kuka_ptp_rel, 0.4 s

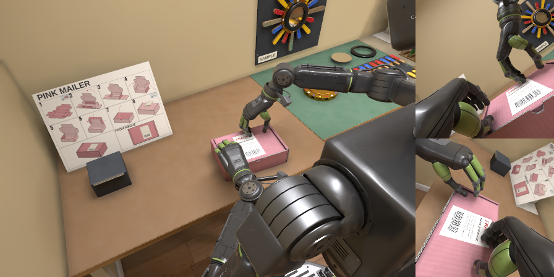R joints 66 23 -73 81 78 -65 -17, 505 -18 89, -10 -11 -99, 34 93 -14, 38, tips 15 21 124, 21 75 126, 3 73 125, -12 73 121, -27 75 109. L joints -1 33 -42 122 132 47 -108, 450 119 89, 70 -8 -71, -70 7 -71, 19, tips 16 -32 123, 21 -66 125, 4 -67 125, -12 -67 122, -28 -69 109. Torso joints 427. Base. Camera -115 400 786, 67 -25 -70, -41 -91 -8

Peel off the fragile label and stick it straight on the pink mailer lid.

R: PTP_REL {A1 0.10, A2 0.20, A3 0.26, A4 0.38, A5 0.05, A6 0.11, A7 -0.04}
R: GRIP(40.3)
R: SET_index({index_x 0.0, index_y -4.9, index_z -0.8})
L: GRIP(55.6)
